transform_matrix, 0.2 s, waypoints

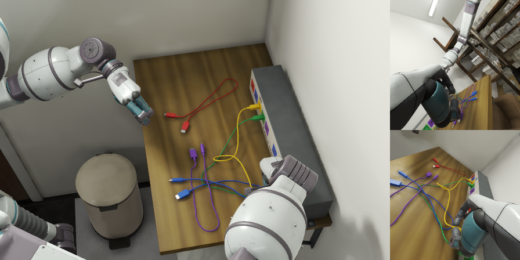R 724 -62 42, 3 -12 -99, 13 99 -12, 0, tips 24 43 133, 28 67 136, 9 56 78. L 420 185 115, 43 -50 -76, -26 73 -63, 6, tips 24 -39 133, 26 -77 135, 9 -55 93. Base. Camera 418 -640 1205, 10 58 -81, 98 -18 -1
right matrix: -0.991 0.126 0.035 0.724 0.121 0.985 -0.122 -0.062 -0.050 -0.117 -0.992 0.042; gripper: 0.000; thumb: 0.024 0.043 0.133; index: 0.028 0.067 0.136; middle: 0.009 0.056 0.078
left matrix: -0.864 -0.264 0.428 0.420 -0.469 0.731 -0.496 0.185 -0.182 -0.629 -0.756 0.115; gripper: 0.006; thumb: 0.024 -0.039 0.133; index: 0.026 -0.077 0.135; middle: 0.009 -0.055 0.093
base: 0.000 0.000 0.000

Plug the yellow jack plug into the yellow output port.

right matrix: -0.991 0.130 0.031 0.729 0.125 0.984 -0.123 -0.060 -0.046 -0.118 -0.992 0.041; thumb: 0.025 0.050 0.130; index: 0.029 0.060 0.132
left matrix: -0.866 -0.269 0.422 0.421 -0.469 0.731 -0.495 0.185 -0.176 -0.627 -0.759 0.115; gripper: 0.007; thumb: 0.023 -0.039 0.133; index: 0.027 -0.077 0.136
